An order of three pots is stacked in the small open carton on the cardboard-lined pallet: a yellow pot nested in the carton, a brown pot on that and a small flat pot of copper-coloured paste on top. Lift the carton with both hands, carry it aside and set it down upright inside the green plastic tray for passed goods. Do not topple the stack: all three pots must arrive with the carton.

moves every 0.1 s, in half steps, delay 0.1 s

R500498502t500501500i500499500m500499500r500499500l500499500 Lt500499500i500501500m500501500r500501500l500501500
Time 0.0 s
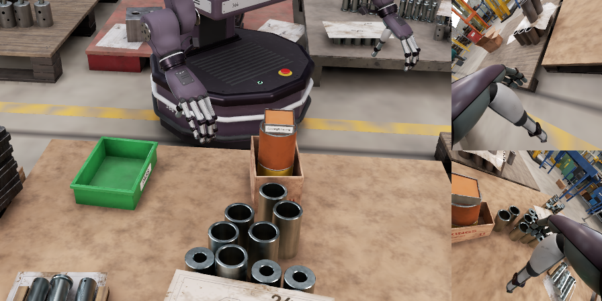C535 R485676528500600500565500424114t515476637i521609641m504609641r487610636l472611618e457538585 L643691658500600500435500576114t515524637i521391641m504391641r487390636l472389618e620545673

R504496502502504500500t500511502i500488500m500488500r500488500l501490503 Lt500489502i500512500m500512500r500512500l501510503
R510494501504512498500t500512502l501489502 Lt500488502l500511502
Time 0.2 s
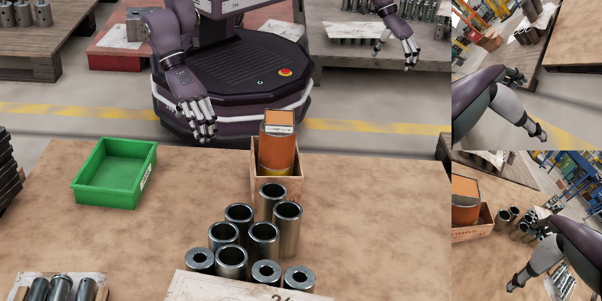C535 R485676528500600500565500424114t515477638i521608641m504609641r487609636l472609619e457538585 L643691658500600500435500576114t515523638i521392641m504392640r487391636l472390619e620545673

R518492503508522497500t500516501i500489500m500488500r500488500l500486501 L500498502t500484501i500511500m500512500r500512500l500514501
R524488502512534497500t500514500i500488500m500488500r500488500l500488500 Lt500486500i500512500m500512500r500512500l500512500
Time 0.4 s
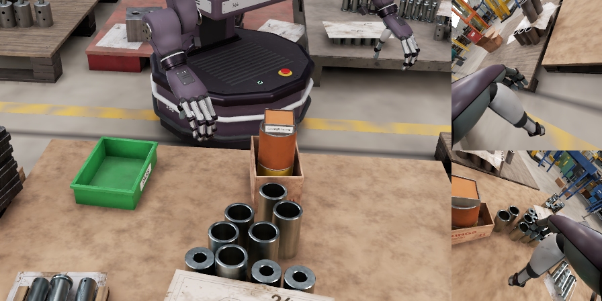C535 R486676528501600502562501422096t515487639i521598641m504598641r487599636l473600621e458537585 L643691658500600500435500576096t515513639i521402641m504402640r487401636l472400621e620545672

R530486504514542497500t500512500i500488500m500488500r500488500l500488500 Lt500488500i500512500m500512500r500512500l500512500
R530484504516546495500t500512500i500488500m500488500r500488500l500488500 Lt500488500i500512500m500512500r500512500l500512500
